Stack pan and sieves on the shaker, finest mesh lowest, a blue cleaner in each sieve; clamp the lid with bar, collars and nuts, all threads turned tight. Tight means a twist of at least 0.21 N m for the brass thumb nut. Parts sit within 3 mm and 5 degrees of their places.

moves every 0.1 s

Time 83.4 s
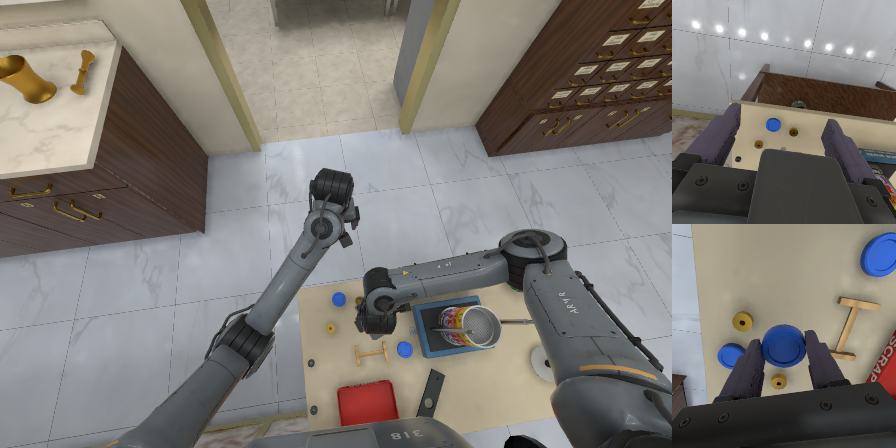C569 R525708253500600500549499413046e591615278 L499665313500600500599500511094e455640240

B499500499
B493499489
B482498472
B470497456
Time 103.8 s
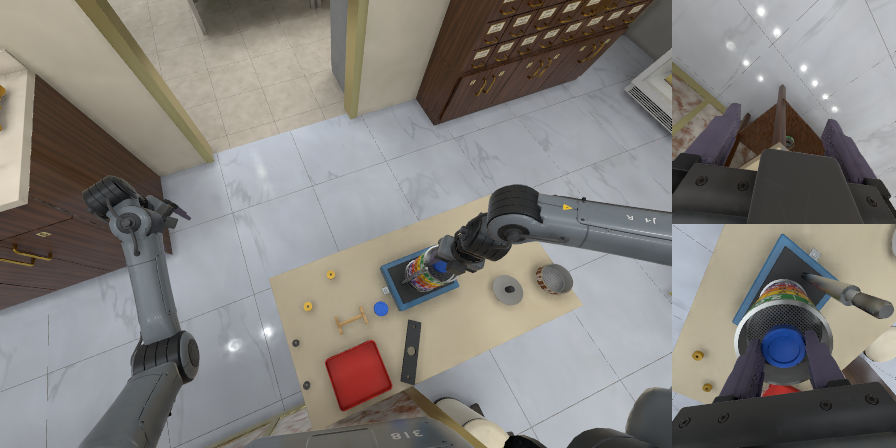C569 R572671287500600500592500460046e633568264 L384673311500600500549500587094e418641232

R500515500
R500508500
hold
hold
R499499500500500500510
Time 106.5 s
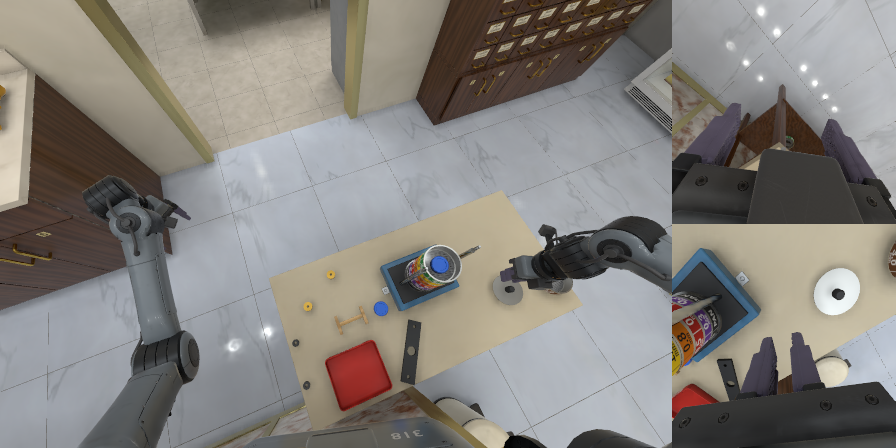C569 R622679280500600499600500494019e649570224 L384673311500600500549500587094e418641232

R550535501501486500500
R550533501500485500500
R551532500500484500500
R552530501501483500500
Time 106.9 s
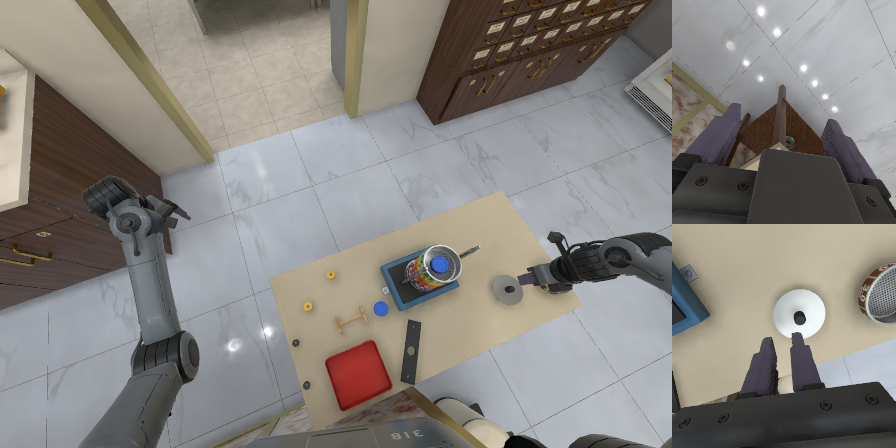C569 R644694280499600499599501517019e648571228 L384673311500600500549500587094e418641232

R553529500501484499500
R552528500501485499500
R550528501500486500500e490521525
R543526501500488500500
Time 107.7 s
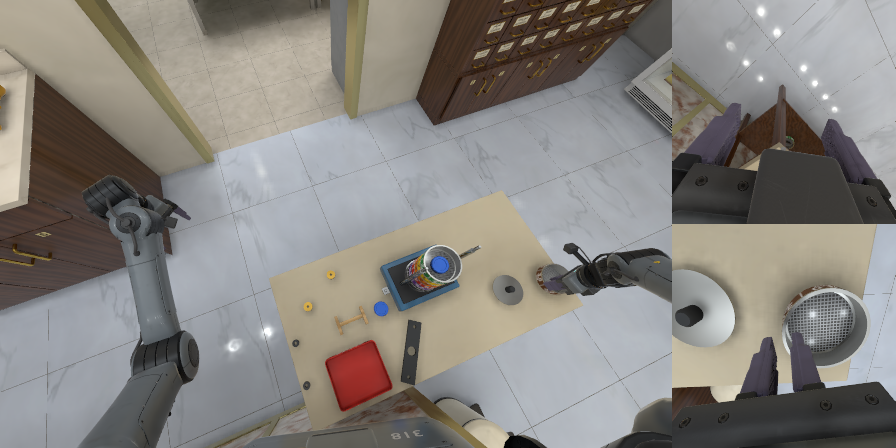C569 R678715280500600500588500548019e641587245 L384673311500600500549500587094e418641232

hold
hold
hold
R500506499
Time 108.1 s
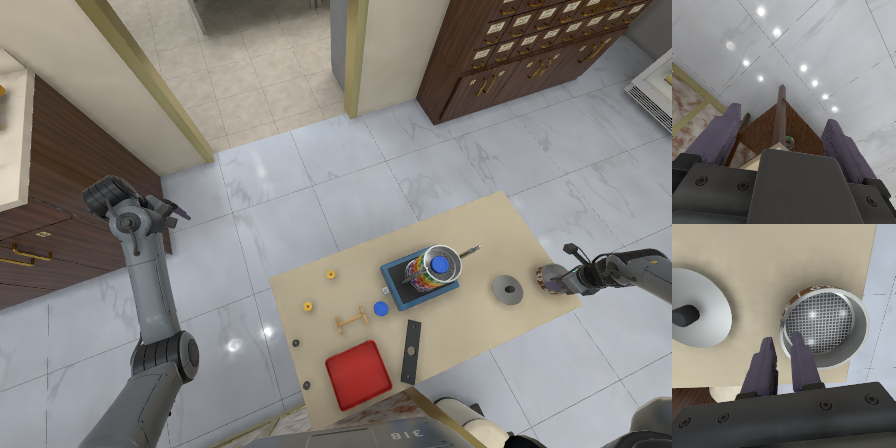C569 R679715280500600500587500549019e640587246 L384673311500600500549500587094e418641232

R499512499
R499517499
R500519499500500499481
R500514499
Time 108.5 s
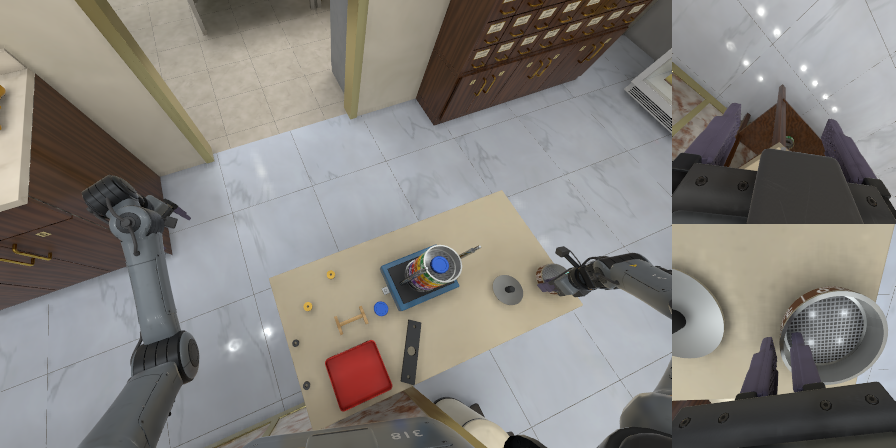C569 R678723280500600499587500549019e637594248 L384673311500600500549500587094e418641232

R499508500
hold
hold
hold
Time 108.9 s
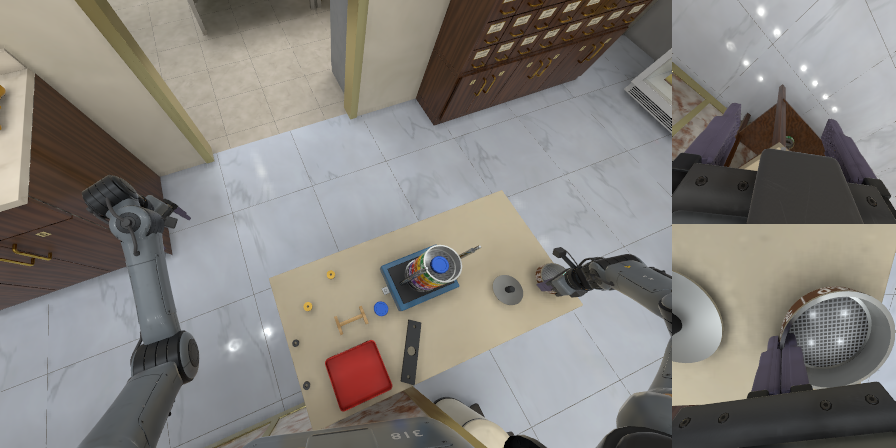C569 R678724280500600500587500549005e636596248 L384673311500600500549500587094e418641232

R501500500
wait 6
R501500500
hold
hold
hold
R500499500 L500499500
R500495500e500495499 L500495500e500495499
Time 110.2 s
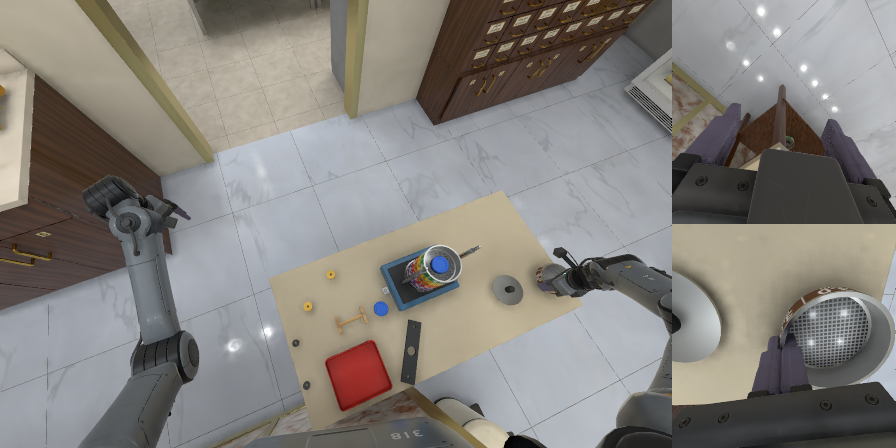C569 R678724280500600500587500549005e636596248 L384672311500600500549500587094e418641232

R501490500e500490499 L500490500e500489499
R501485501e499485500 L500486501e500484499
R500481501e500480500 L500482500e500481500
R500476500e502475499 L500477500e499479500
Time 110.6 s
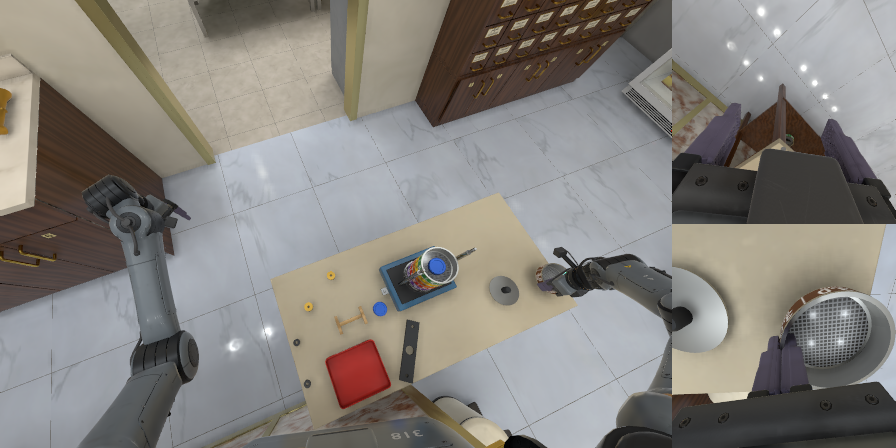C569 R680722279500600500587500549005e638595247 L386671307500600500548500588094e420639229

R500474500e503473498 L500475500e499479500
R501476500e502476499 L501477500e499479500
R500480500e500479500 L500479500e500480500
R500481500e500480500 L500480500e500481500
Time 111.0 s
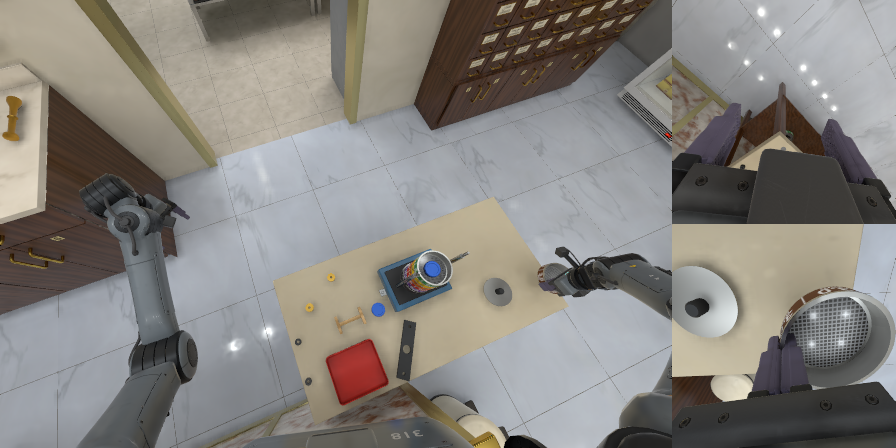C569 R676721280501600500588500548005e634593249 L382669313500600500549500587094e415639234

R499481500e501481499 L500482500e500481500
R500480500e501480499 L500481500e500481500
R501481500e500480500 L500481500e500481499
R501481501e500481500 L501482500e500481499
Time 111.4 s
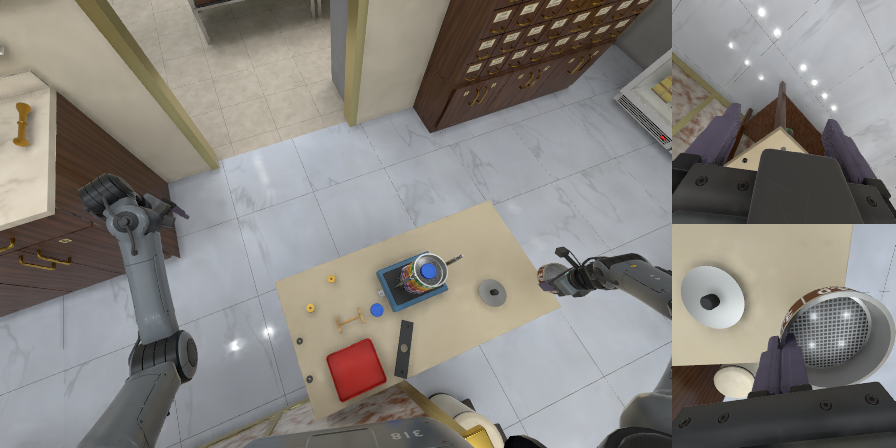C569 R676721280500600500587500549005e634593248 L381669312500600500549500587094e414639233

R500482500e500481500 L500483500e500481499
R500482500e500481500 L500482500e501481500
R500481500e501480499 L500481500e500481500
R500481500e501480499 L500481501e500481500
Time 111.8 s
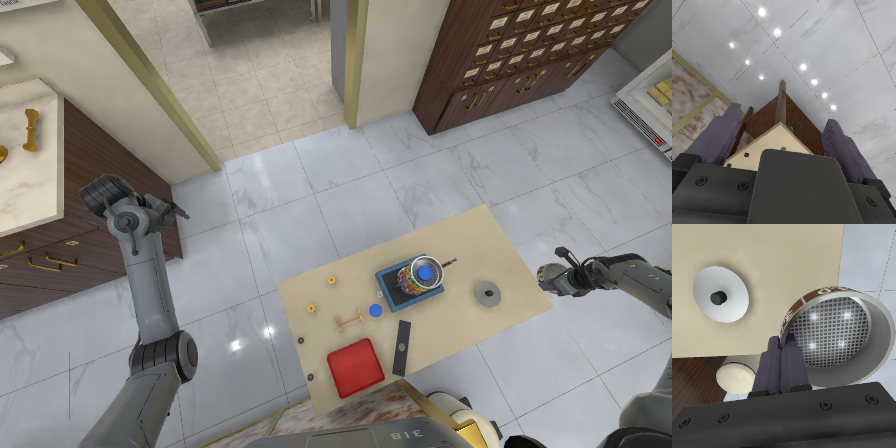C568 R679721279500600500587500548005e638594248 L385670312500600500549500587094e418639233

R500482500e500482500 L500482500e500481499
R500481500e500481500 L500482500e501481499
R501481500e500480500 L500481500e501481499
R501480500e501480499 L501480500e500481500
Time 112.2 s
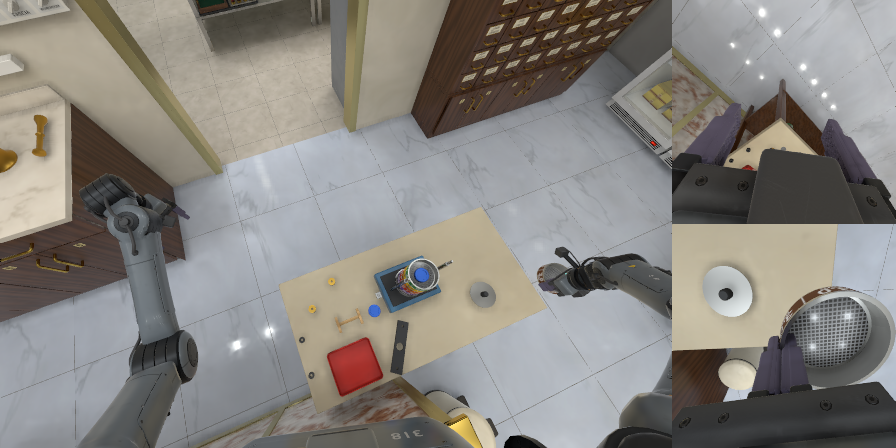C569 R677722277500600500587500549005e635595246 L382671309500600500549500587094e416640230

R500481501e500481499 L500482500e500481499
R500481500e500480500 L500482500e500480499
R500480500e500480500 L500481500e500480499
R500481500e500480500 L500481500e500480499
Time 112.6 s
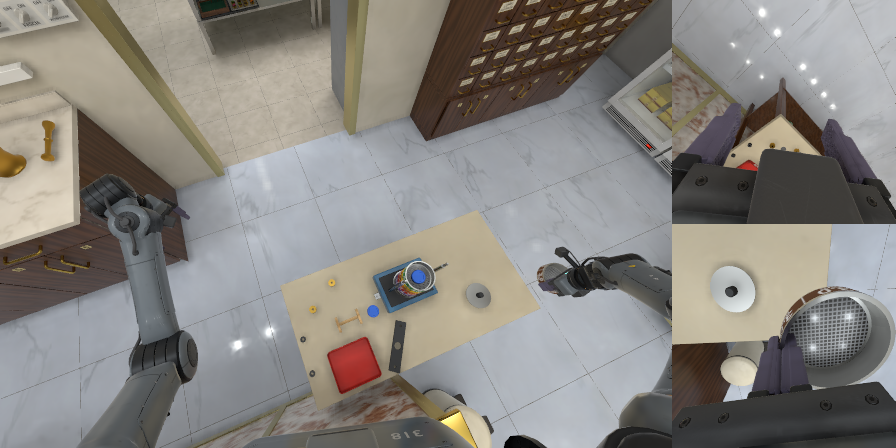C569 R679726280500600500588500548005e637598249 L385674315500600500550500587094e417644235

R500484500e498484501 L500484500e501481499
R500488500e497489501 L500489500e502484499
R500493500501500500500e498494500 L500494500e501491499
R501498500
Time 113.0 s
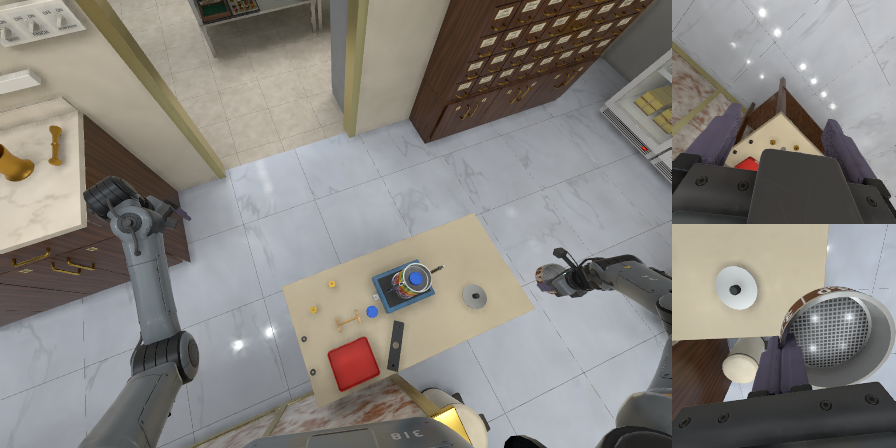C569 R680727280500600500587500548005e637600248 L386676312500600500549500587094e419644233

hold
hold
hold
hold
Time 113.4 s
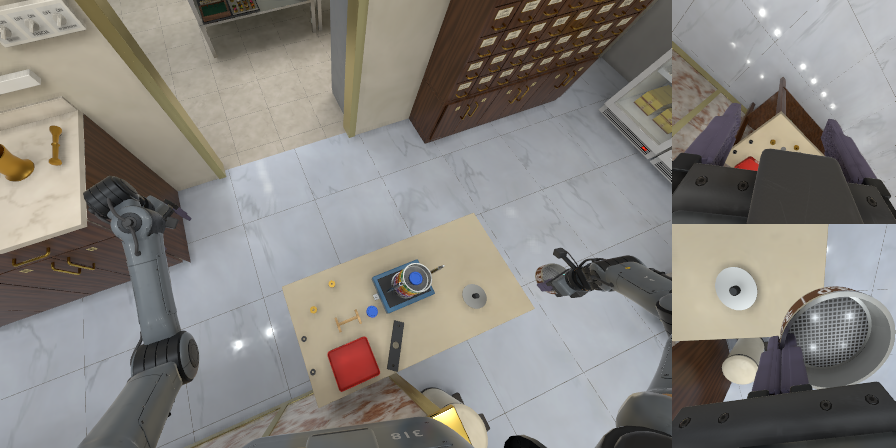C569 R680728279500600500588500548005e637600248 L386676312500600500549500587094e419644233

R494497499500499500500
R486496498500498500500
R473495495500495500500
R460496492499493500500
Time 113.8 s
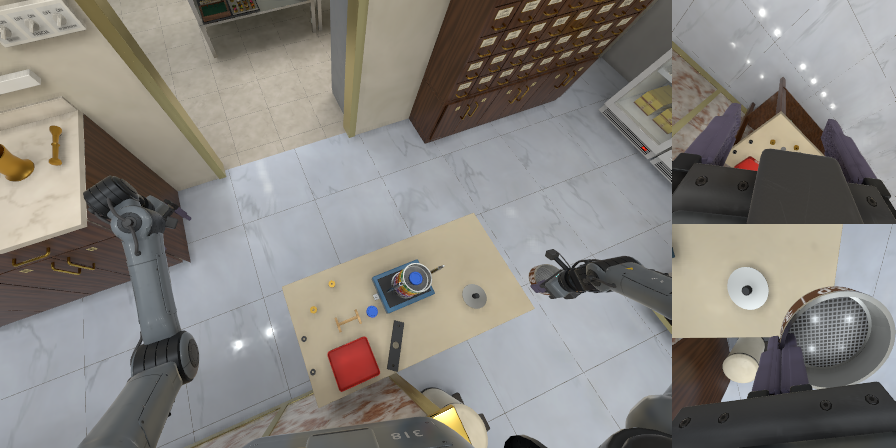C569 R671726278500600500585500553005e640594246 L386676312500600500549500587094e419644233

R448496488499490500500
R439495486500488500500
R436494484500489501500
R436493484500490501500
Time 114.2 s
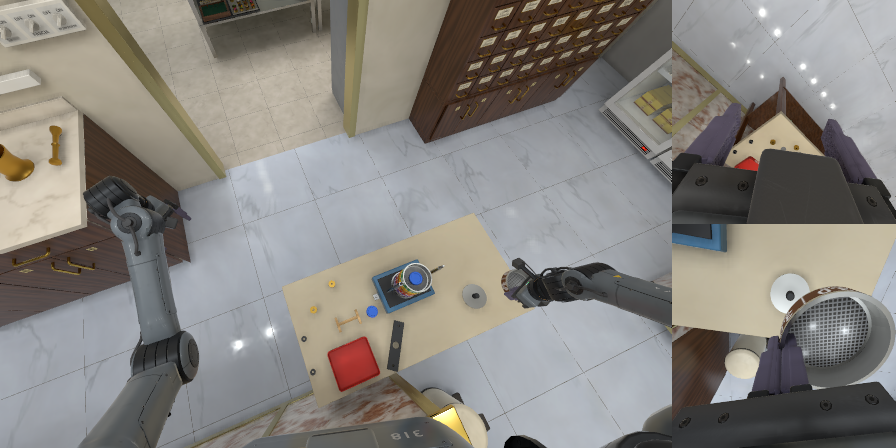C569 R644724271501600500575500566005e645586240 L386676312500600500549500587094e419644233

R436492485500490501500
R435492485500490501500
R435493487500490500500
R435493488499490500500
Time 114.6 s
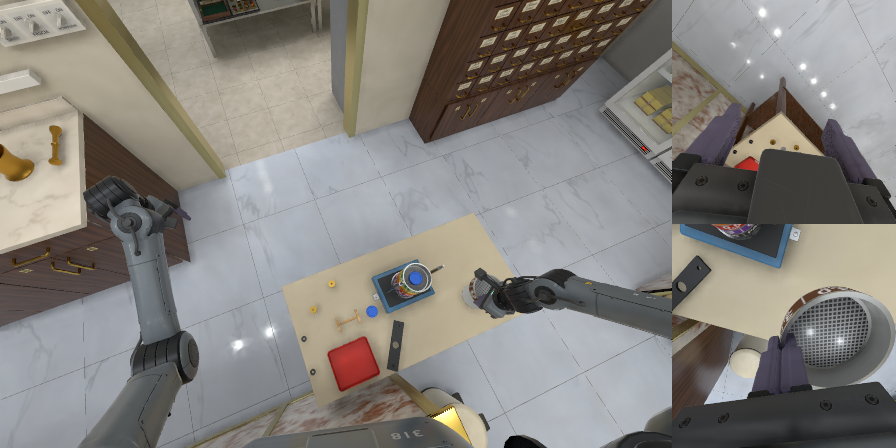C569 R615721265501600500563500577005e645585240 L386676312500600500549500587094e419644233

R435493490499490500500
R435493494500490500500
R435495500500490501500
R438496506500490501500
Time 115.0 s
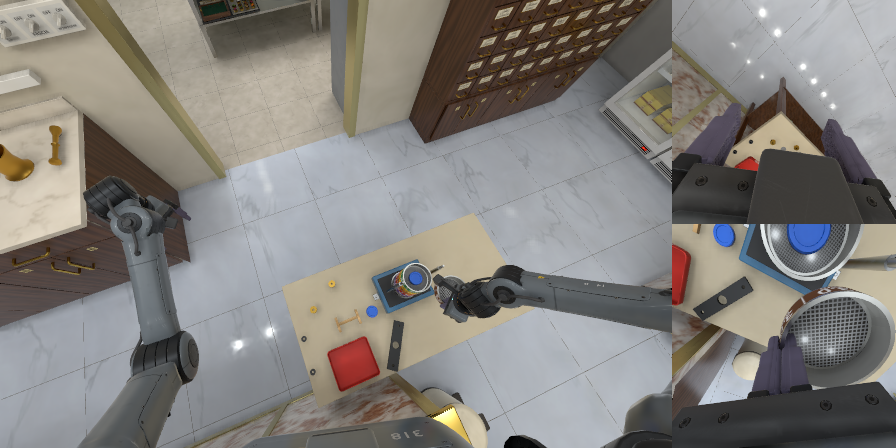C569 R586718264500600500551500586005e639592249 L386676312500600500549500587094e419644233

R447498516500491500500e471518538
R458501524500493500500
R472505528500495500500
R484508524500496500500
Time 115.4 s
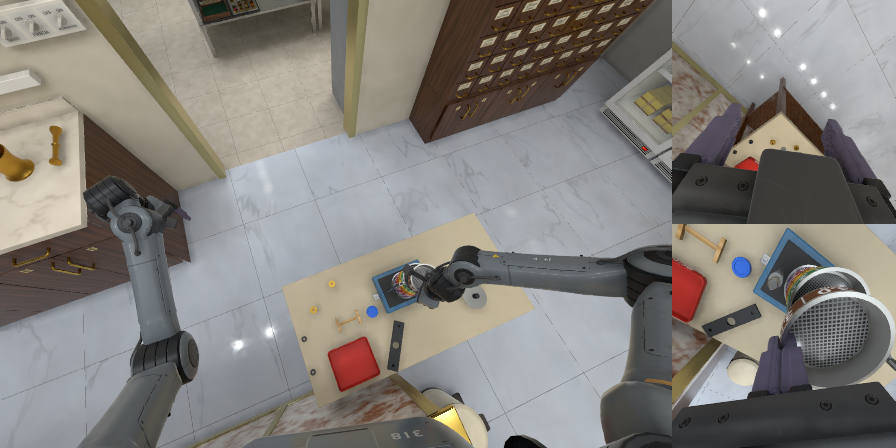C569 R570719274500600500542500591005e627599264 L386676312500600500549500587094e419644233

R493509514
R499509505
R501506500
hold
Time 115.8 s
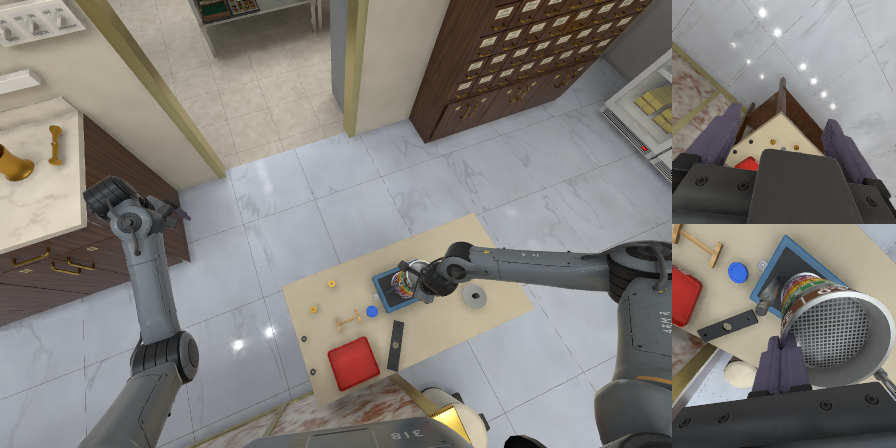C569 R569723276500600500541500591005e624602266 L386676312500600500549500587094e419644233

hold
R499501500
R499503500501500499500
R500505500
R500506500
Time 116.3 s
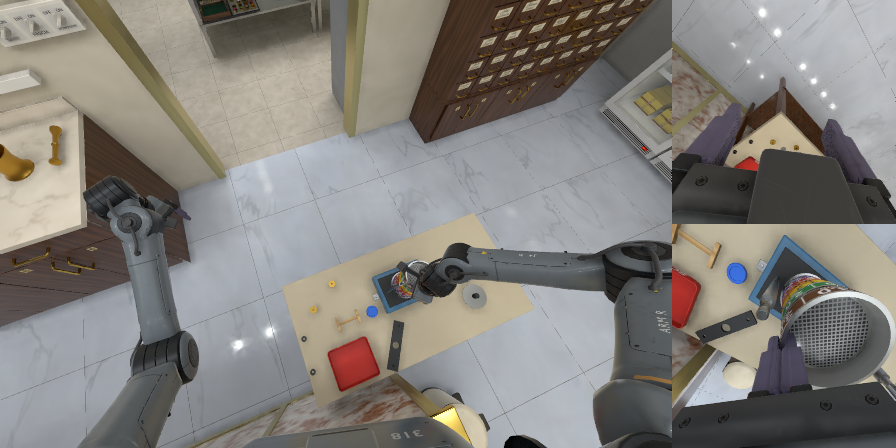C569 R569724276501600500541499591005e623603267 L386676312500600500549500587094e419644233

R500506500
R500505500
R501503500
hold
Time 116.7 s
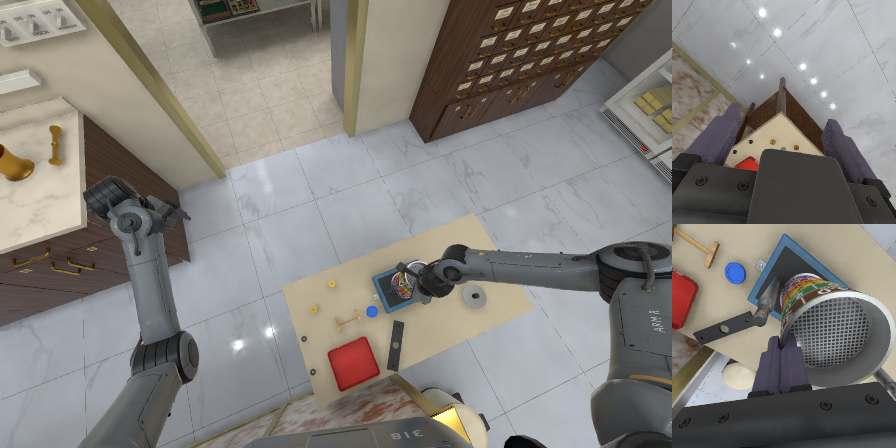C569 R569726276501600500541499591005e622604267 L386676312500600500549500587094e419644233

hold
R500500501500500500511
hold
hold
hold
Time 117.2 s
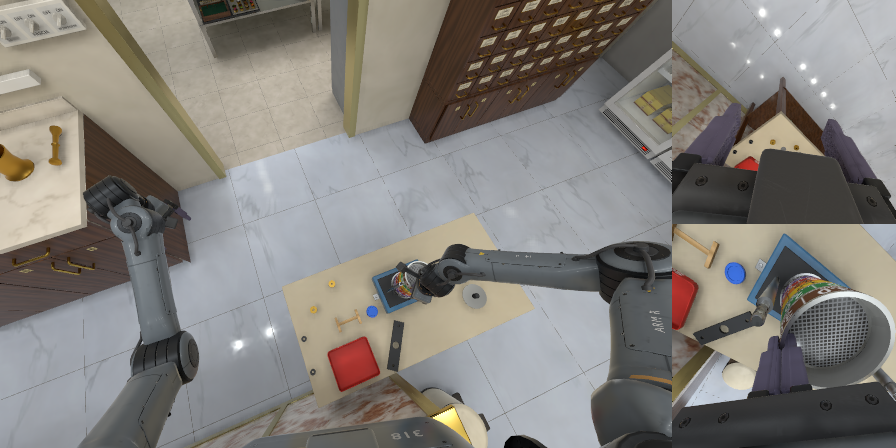C569 R569726276501600500541500591007e622604267 L386676312500600500549500587094e419644233

hold
hold
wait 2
R500493499
R500486499
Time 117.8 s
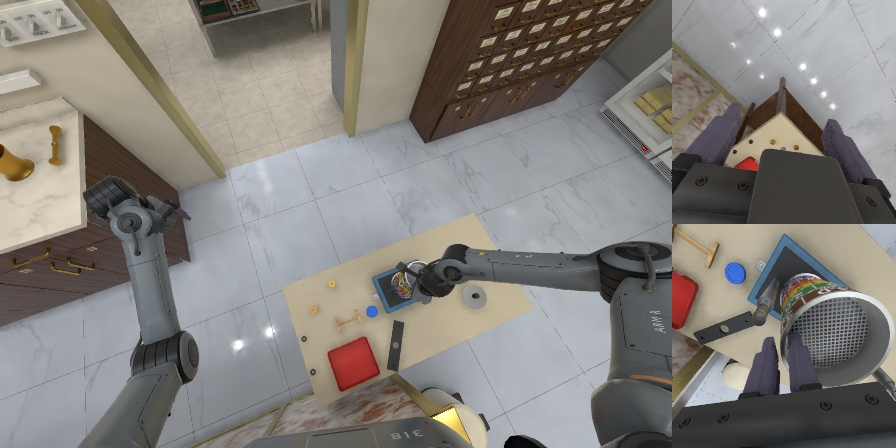C569 R569725276501600500540500591016e623603267 L386676312500600500549500587094e419644233

R500482500
R498480498500500500540
R492482490500500500540
R485489481500501500540
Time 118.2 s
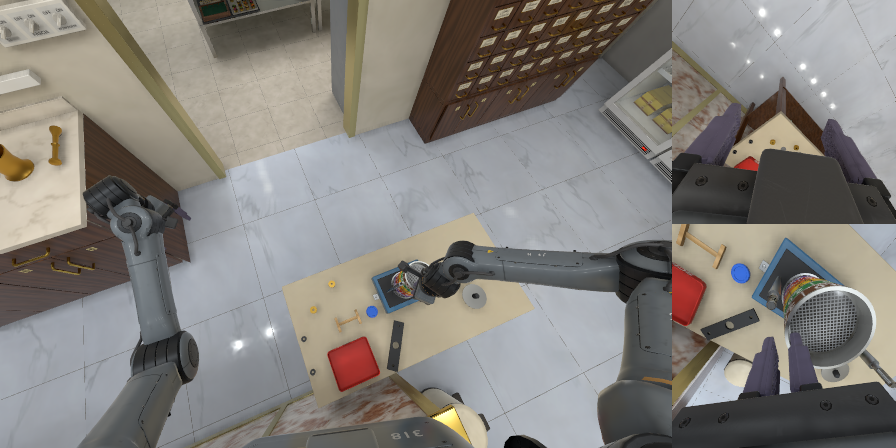C569 R567717274501600500541499591020e625600266 L386676312500600500549500587094e419644233

R477499475500501500540
R473509473499501500532
R471524477499499500500e474524510
R471537483500497500500e468530509
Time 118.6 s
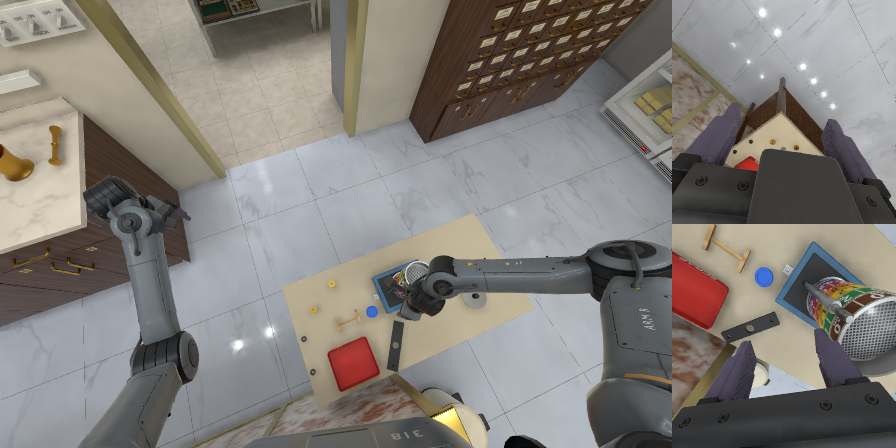C569 R556721264501600500541500591066e618607269 L386676312500600500549500587094e419644233

R472549489500494500500e463534506
R475556494500489500500e459534503
R479559500500482501500e456531501
R483559502500476501500
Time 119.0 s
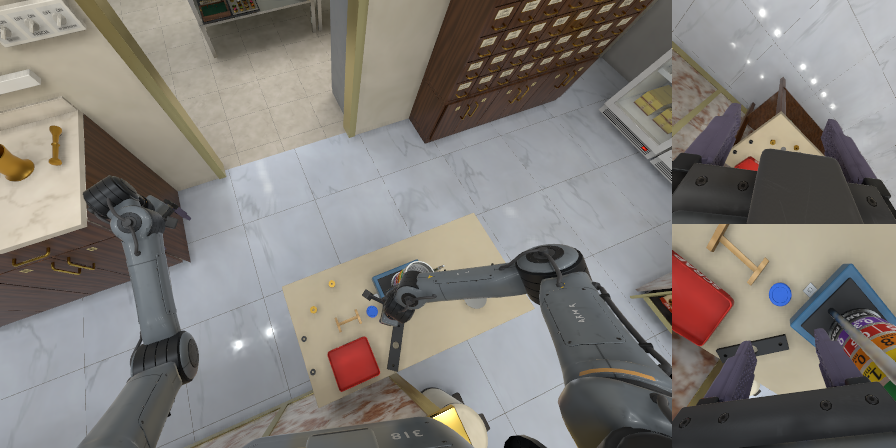C569 R545745261500600500524500597066e599622271 L386676312500600500549500587094e419644233

R487558502500471500500
R490556502500470500500e458530485
R494550502501477501500
R499543500501485500500
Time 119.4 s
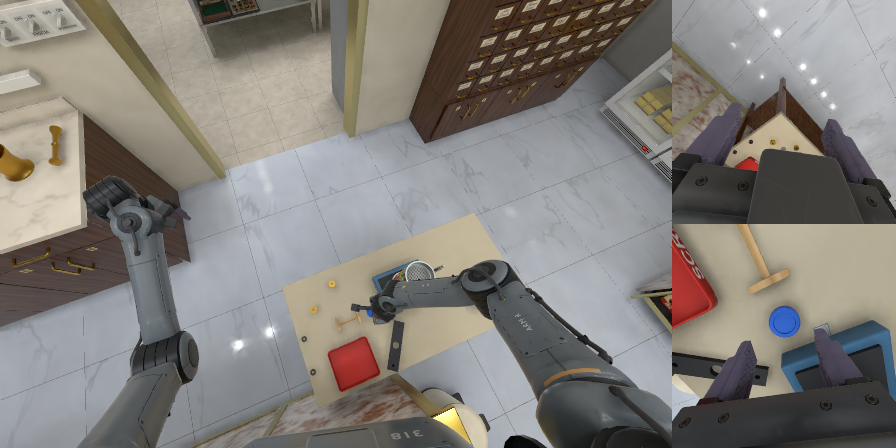C569 R540770261500600499484501599066e579635265 L386676312500600500549500587094e419644233

R500530502501492500500
R500518502
R502508501500500500500
hold
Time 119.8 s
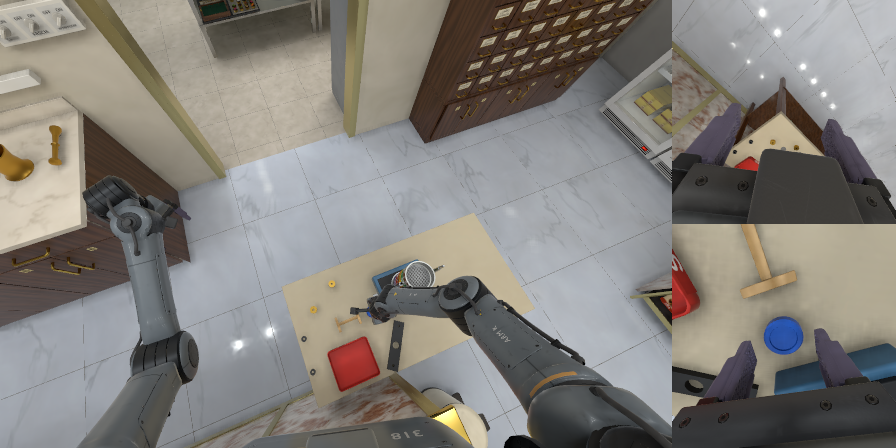C569 R540780261500600500476500597066e571641259 L386676312500600500549500587094e419644233

hold
hold
R500504501
R500509501
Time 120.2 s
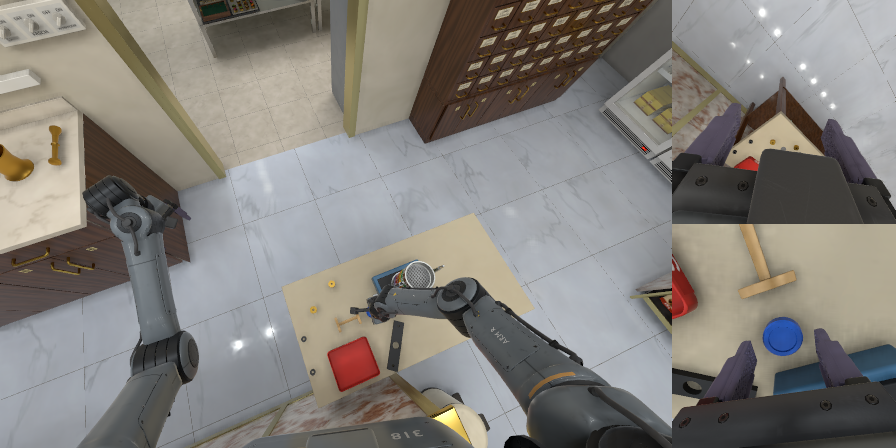C569 R540781262500600500476500597066e570641258 L386676312500600500549500587094e419644233

R500512499
R500513499500500500470
R500509500
R499505500
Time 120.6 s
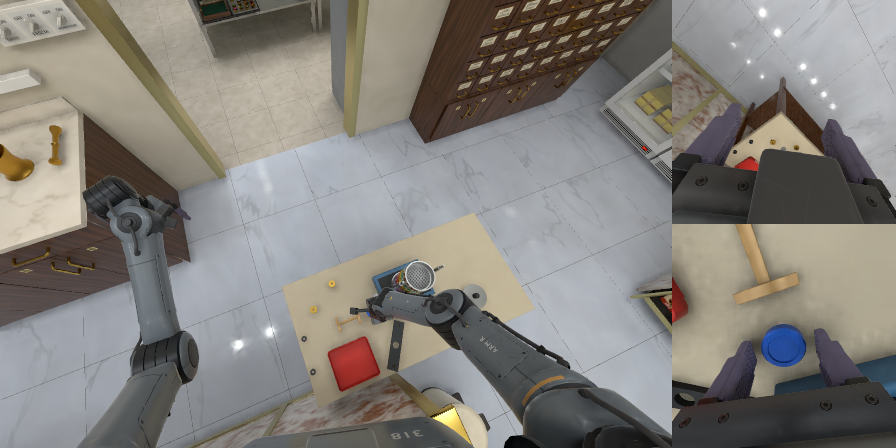C569 R540785262500600500476500597066e564644253 L386676312500600500549500587094e419644233

hold
hold
hold
hold
hold
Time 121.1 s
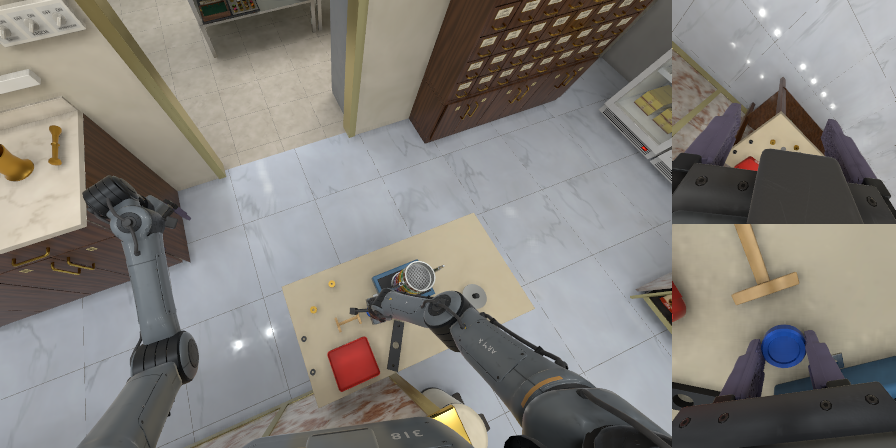C569 R540786262500600500476500597046e563645252 L386676312500600500549500587094e419644233

hold
hold
R501495500
R501487500
R501475501500501500500
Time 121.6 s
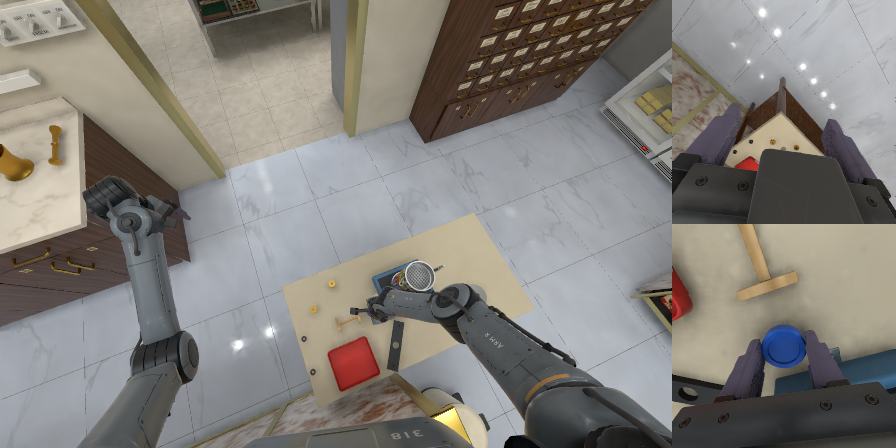C569 R540782262500600500477500597046e567643255 L386676312500600500549500587094e419644233

R501464501500502500500
R504453502500506500500
R507445501499510500500
R512441501499515500500
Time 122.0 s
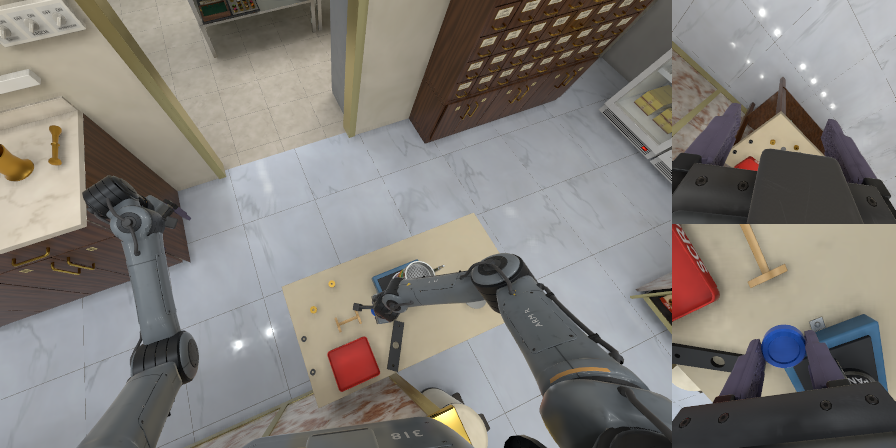C569 R542759262500600500488500599046e585631269 L386676312500600500549500587094e419644233

R515442500500518500500
R519443497500516500500
R522443497499513500500
R525445501499512499500
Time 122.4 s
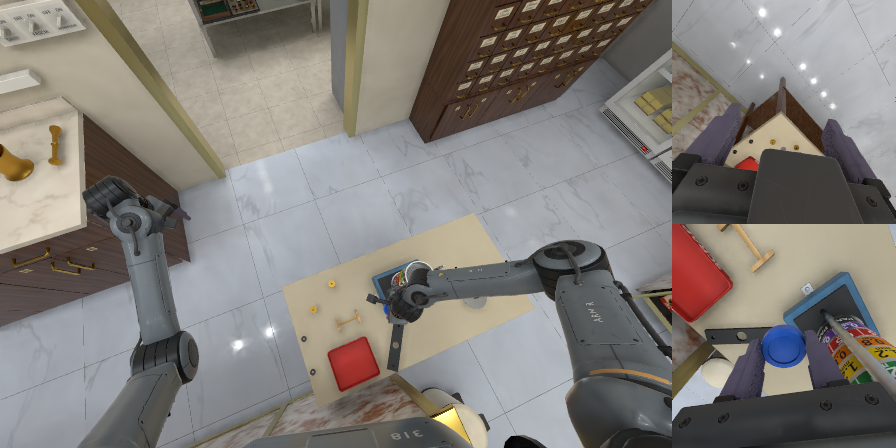C569 R551733262500600500511500599046e607616271 L386676312500600500549500587094e419644233

R528448506500511499500
R528455513500511500500
R528464520499511500500
R527475530499510499500
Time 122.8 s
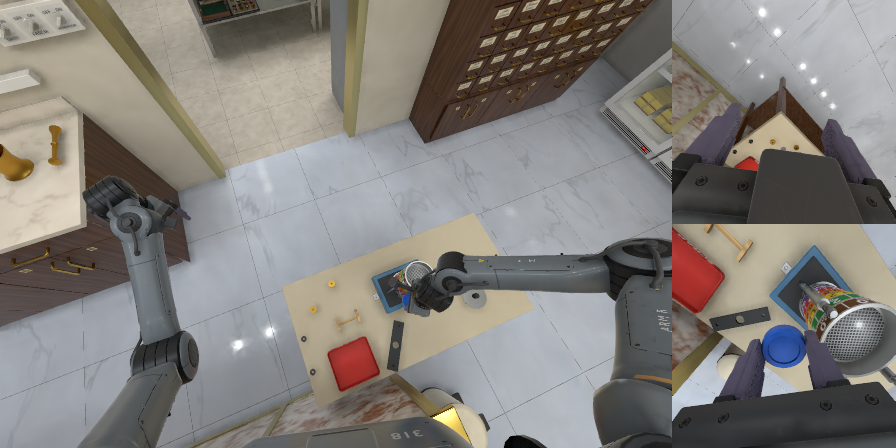C569 R563715269500600500527500596046e623601268 L386676312500600500549500587094e419644233

R526486536500509499500
R523497538500509500500
R519505537500508500500
R512511528500505500500
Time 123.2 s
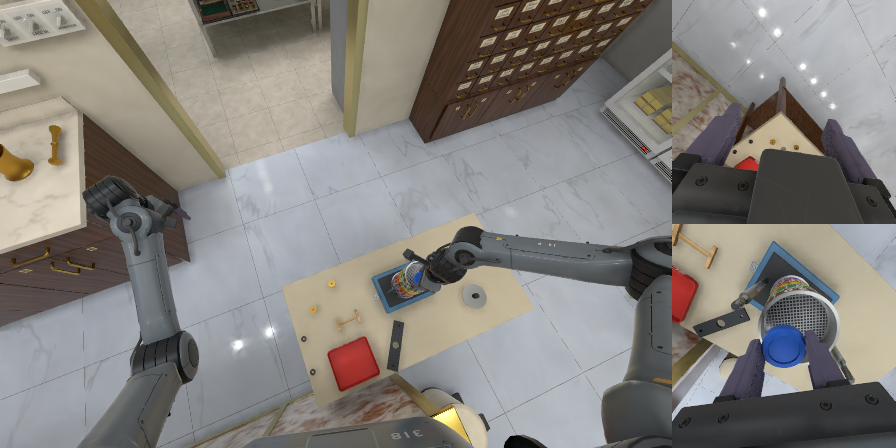C569 R572714285500600500539500592046e627596266 L386676312500600500549500587094e419644233

R506516516
R503521506500501500500
R501523501
R500519500
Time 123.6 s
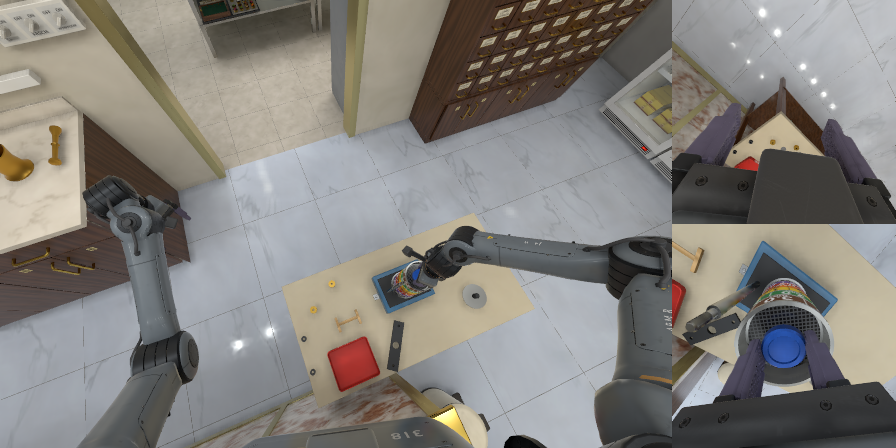C569 R573724287500600499541500591046e623600268 L386676312500600500549500587094e419644233

R500514500
R500507500
R500502500
hold
hold
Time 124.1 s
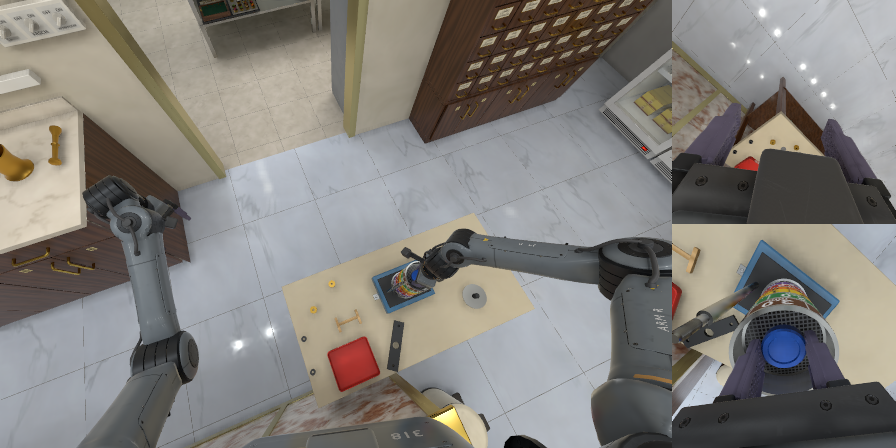C569 R573726288500600500541500591046e622602268 L386676312500600500549500587094e419644233

R500500500500500500510
hold
R500499500
hold
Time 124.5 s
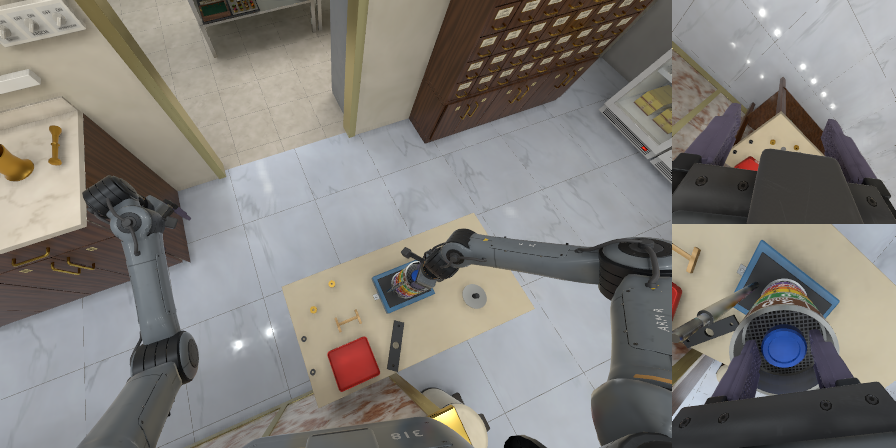C569 R573726288500600500540500591056e622602268 L386676312500600500549500587094e419644233

hold
hold
R500494500
R500487500
R501481500
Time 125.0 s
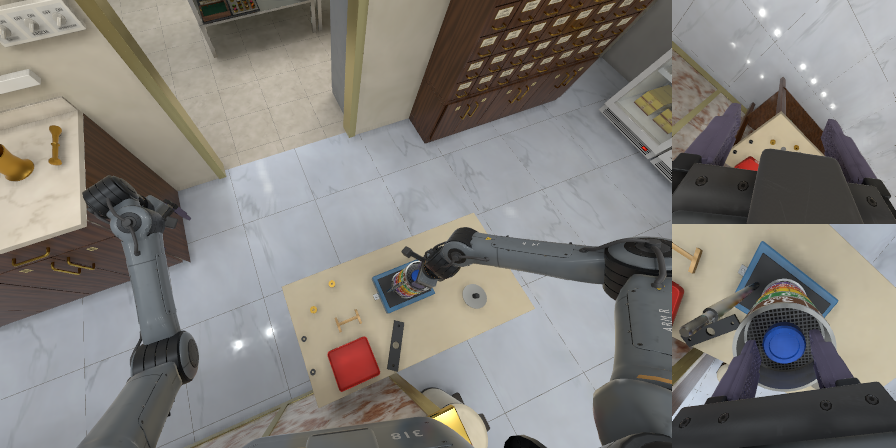C569 R573723288500600500540500591056e623601268 L386676312500600500549500587094e419644233

R502478497500500500484
R509479490500502500500
R519483481500504500500
R531490476500505500500
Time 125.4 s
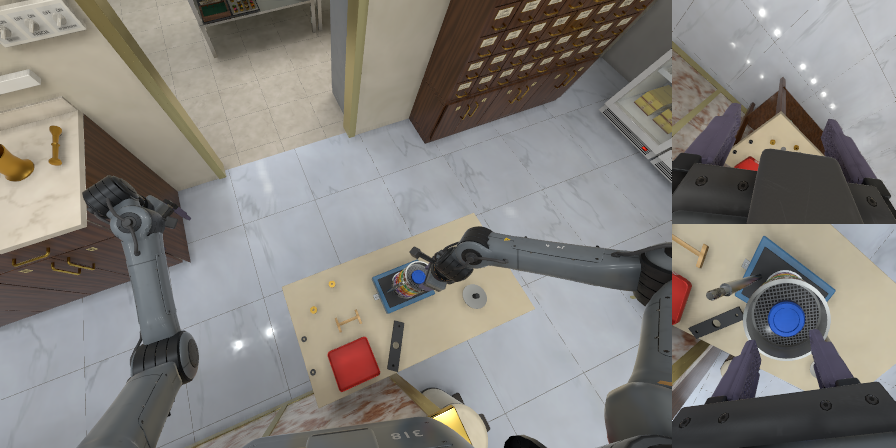C569 R578714283500600500543500590056e630595263 L386676312500600500549500587094e419644233

R539498477500506500500
R548509482500508500500
R555518488500509500500e516491476
R559524493500510500500
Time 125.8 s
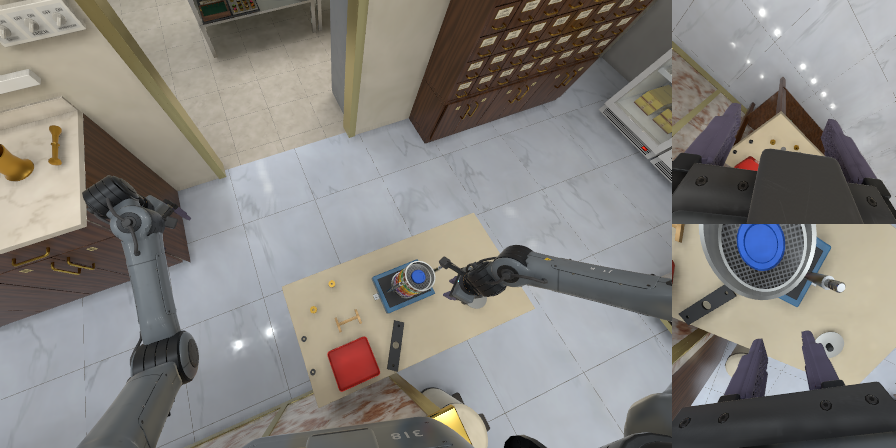C569 R599718275500600500553500585040e640590250 L386676312500600500549500587094e419644233

R559527498500512500500
R558528500500516500500
R557528503500519500500
R556530505500519500500
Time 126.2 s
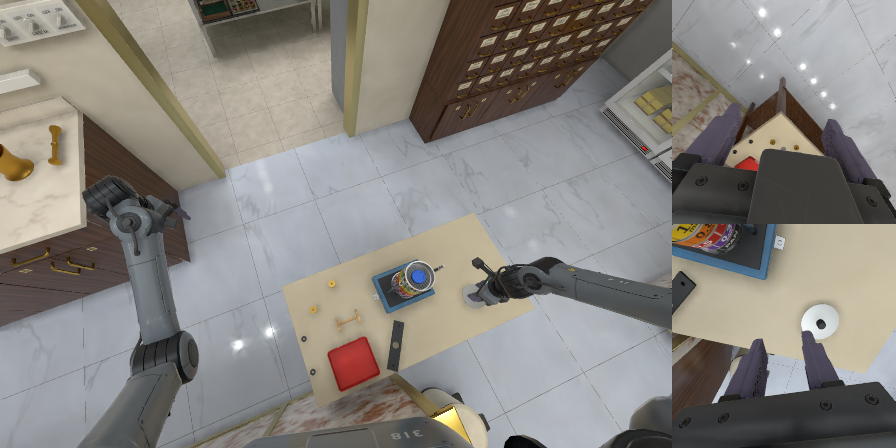C569 R625730275500600499572500569040e641593246 L386676312500600500549500587094e419644233

R554529505501518500500
R548526504501515500500
R540521503500511499500 L500500500
R527515503500507499500
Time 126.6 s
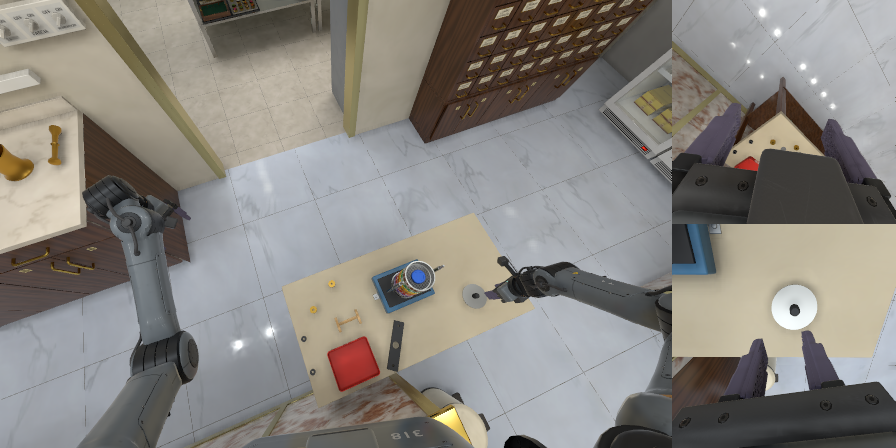C569 R646742277500600500586500551040e636602248 L386676312500600500549500587094e419644233

R516509502501504500500
R508504500
hold
hold
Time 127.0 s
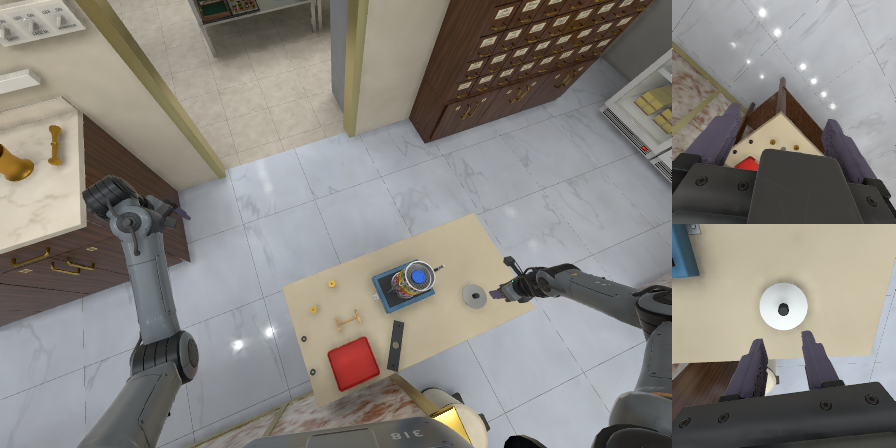C569 R650744277500600500588500548040e634606248 L386676312500600500549500587094e419644233

hold
hold
R500504500 L500504500
R500510500e498510503 L500510500e501510499
R500517500e500516503 L500517500e500518499
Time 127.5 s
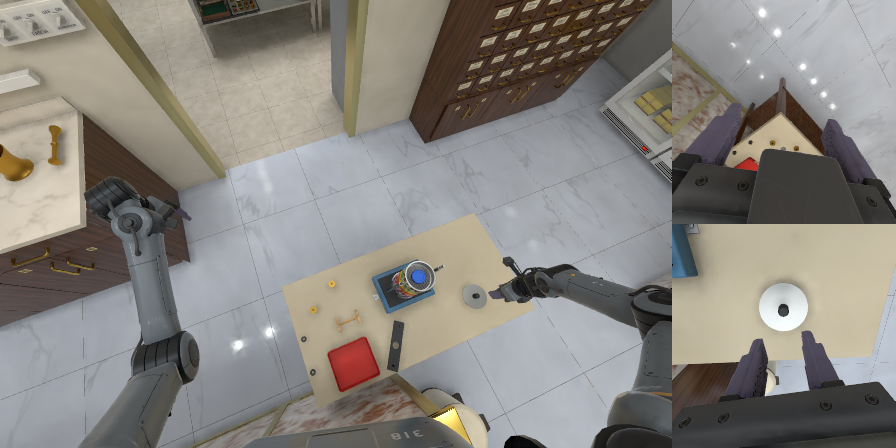C569 R650746277500600500588500548040e634607249 L385678312500600500549500587094e419645233

R500522500e499523501 L501522500e500522499
R500525500e497526501 L500524500e502521499
R500523500e498523501 L500523500e501521499
R500521500e499521500 L500521500e500521499
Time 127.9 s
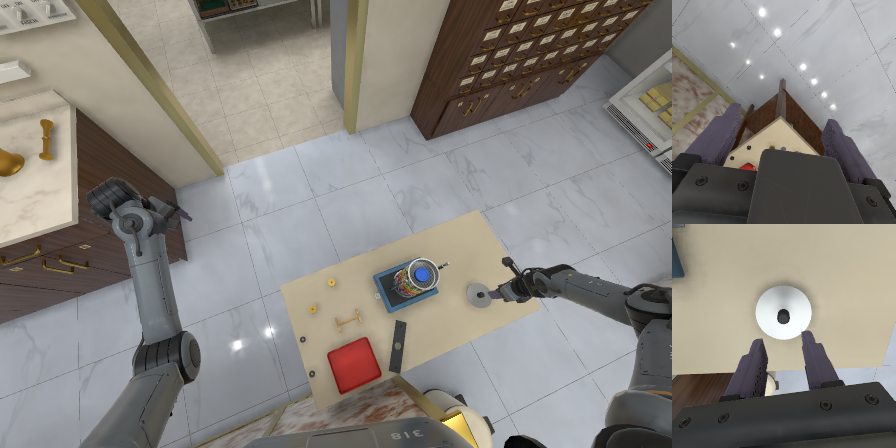C569 R647743273500600500588500548040e629605245 L382675308500600500549500587094e416641229

R501520500e500520500 L500520500e500520500
R500519500e500519500 L500519500e500520500
R500519500e500520500 L500520500e500520500
R500520500e500520500 L500520500e500520500
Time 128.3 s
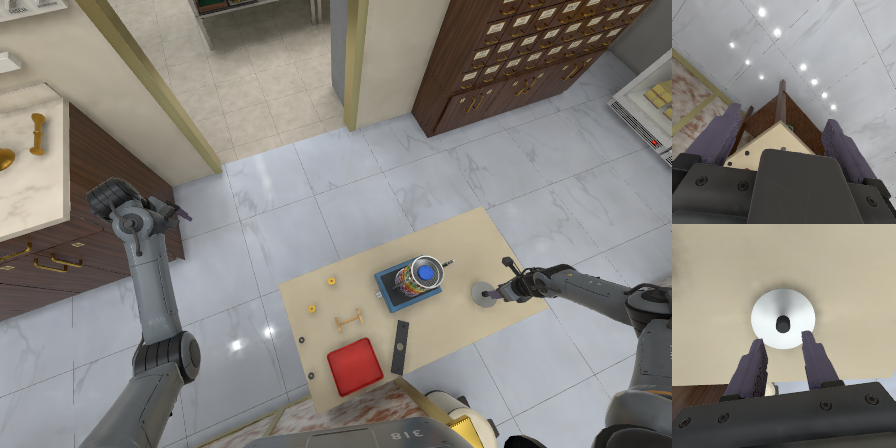C568 R651742277500600500588500548040e633603249 L386673313500600500550500587094e420640234

R500520500e500520500 L500519500e500520500
R500519500e500520500 L500519500e500520500
R500516500e502516499 L500516500e499519500
R500510500e505510498 L500511500e497517500
